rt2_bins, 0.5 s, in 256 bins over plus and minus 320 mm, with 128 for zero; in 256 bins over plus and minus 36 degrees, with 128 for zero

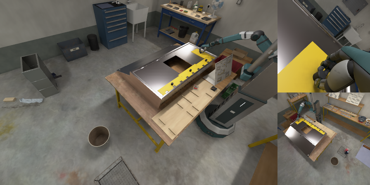R 283 691 217, 3 4 -100, 30 95 5, 16, tips 16 33 124, 24 65 125, 6 64 124. Base. Camera -1483 615 1087, 54 33 -77, 57 -82 5

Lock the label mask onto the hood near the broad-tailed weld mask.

0 127 129 127 128 128 128 251 128 128 128 128 128 128 128 128 128 128 128 128
